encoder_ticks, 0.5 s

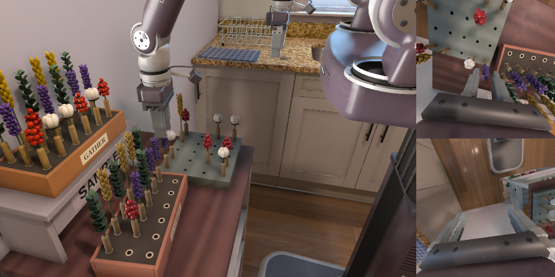R joints 26 3 34 124 0 18 -27, 285 -300 247, 0 0 -100, 0 100 0, 94. L joints -4 44 26 78 0 32 15, 500 154 152, -1 0 -100, -19 98 0, 29. Torso joints 911. Base. Camera 196 694 511, 27 -80 -54, -95 -32 -1
2349,2083,2440,3464,2049,2254,1745,94,1999,2551,2345,2940,2053,2411,2215,29,911,0,0,2048

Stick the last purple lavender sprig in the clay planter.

2349,2083,2440,3464,2049,2254,1746,94,1998,2562,2349,2935,2053,2400,2215,29,911,0,0,2048
